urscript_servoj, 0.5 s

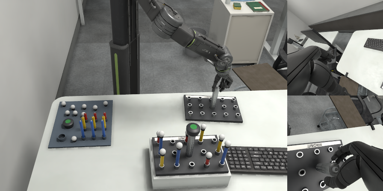R joints 72 40 -109 76 92 -43 -30, 515 -223 127, -15 -32 -94, 41 84 -35, 39, tips 12 14 104, 20 65 105, 5 65 105, -8 34 55, -18 33 50. L joints 124 4 -99 71 90 -81 67, 565 -68 613, 0 0 -100, -100 0 0, 81, tips 13 10 103, 18 -89 104, 3 -90 105, -11 -90 102, -24 -88 86. Torso joints 862. Base. Camera 677 -1301 957, -35 68 -64, 89 46 1
servoj([1.2575, 0.7068, -1.8998, 1.3320, 1.6019, -0.7436, -0.5154]) # right
rq_move(132) # right
set_thumb([0.012, 0.014, 0.104]) # right
set_index([0.020, 0.065, 0.105]) # right
set_middle([0.005, 0.065, 0.105]) # right
set_ring([-0.008, 0.034, 0.055]) # right
set_little([-0.018, 0.033, 0.050]) # right
servoj([2.1723, 0.0624, -1.7193, 1.2361, 1.5772, -1.4146, 1.1761]) # left
rq_move(0) # left
set_thumb([0.013, 0.010, 0.103]) # left
set_index([0.018, -0.089, 0.104]) # left
set_middle([0.003, -0.090, 0.105]) # left
set_ring([-0.011, -0.090, 0.102]) # left
set_little([-0.024, -0.088, 0.086]) # left
set_torso([0.862])
set_base([0.000, 0.000, 0.0000])

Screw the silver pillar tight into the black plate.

servoj([1.2296, 0.6070, -1.8343, 1.1744, 1.7993, -1.0862, -1.7913]) # right
rq_move(154) # right
set_thumb([0.012, 0.019, 0.104]) # right
set_index([0.020, 0.060, 0.105]) # right
set_middle([0.005, 0.060, 0.105]) # right
set_little([-0.017, 0.033, 0.050]) # right
servoj([2.1738, 0.0613, -1.7182, 1.2330, 1.5788, -1.4164, 1.1738]) # left
set_torso([0.861])
set_base([0.000, 0.000, 0.0002])
